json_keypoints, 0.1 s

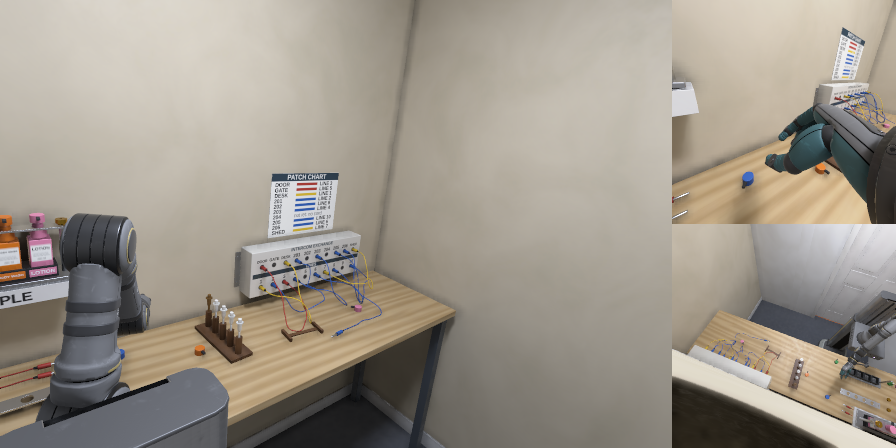R 488 -163 221, 71 21 -67, 49 -83 26, 15, tips 13 20 105, 12 59 105, 5 36 62. Base. Camera -518 82 777, 70 -67 -26, -66 -74 11
{"arm": {"points": [403.0, -188.7, 302.3, 479.3, -149.1, 216.8, 496.5, -177.9, 225.8], "thumb": [12.6, 20.1, 104.6], "index": [12.5, 58.8, 105.4], "middle": [5.3, 36.2, 62.2]}, "base": [0.0, 0.0, 0.000]}

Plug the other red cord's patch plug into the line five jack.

{"arm": {"points": [403.7, -189.2, 301.9, 480.0, -149.4, 216.5, 497.1, -178.3, 225.4], "thumb": [12.6, 19.4, 104.8], "index": [12.2, 58.5, 105.4], "middle": [5.3, 36.3, 62.5]}, "base": [0.1, 18.1, -0.002]}
